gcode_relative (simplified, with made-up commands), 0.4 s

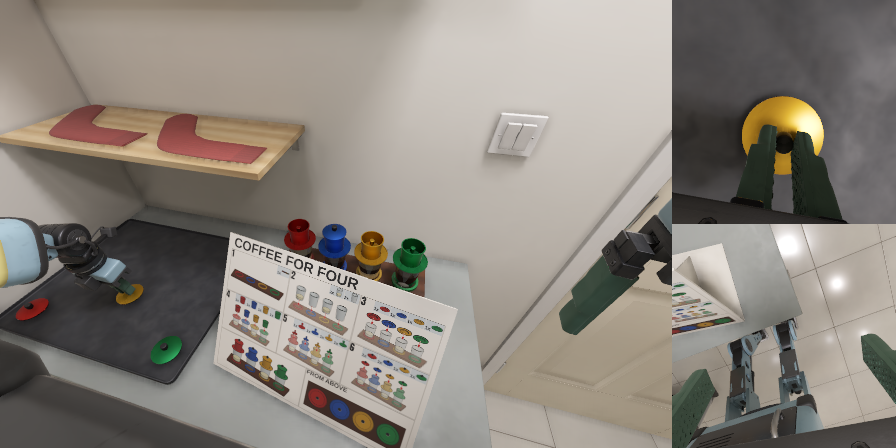R 300 -198 414, 0 0 -100, -14 -99 0, 110. L 415 662 34, 17 0 -98, 2 -100 0, 13. Base. Head 15 40. Camera 135 22 619, 74 20 -64, 26 -97 0

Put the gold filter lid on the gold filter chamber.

T2 G91 G1 X0.3 Y-0.9 Z8.9 A0.0 B0.0 C0.0 S0.0
